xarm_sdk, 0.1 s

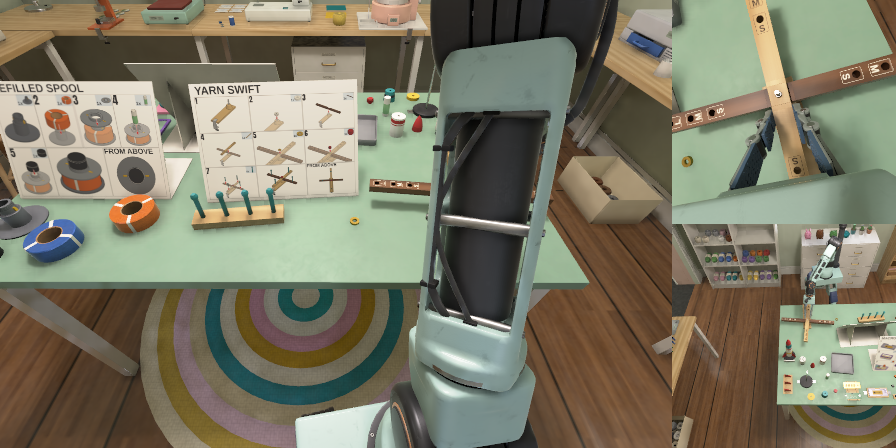R 509 -277 82, 43 -12 -89, -27 -96 0, 32. Base. Camera -1 123 597, 67 -11 -74, -16 -99 0
arm.set_servo_cartesian([508.9, -276.9, 81.5, -180.0, -26.8, -15.5])
arm.set_gripper_position(195)
base.move(0.0, 0.0, 0.0)

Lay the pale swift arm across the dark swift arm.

arm.set_servo_cartesian([505.9, -276.4, 77.5, -179.9, -26.7, -15.6])
arm.set_gripper_position(122)
base.move(0.0, 0.1, 0.0)
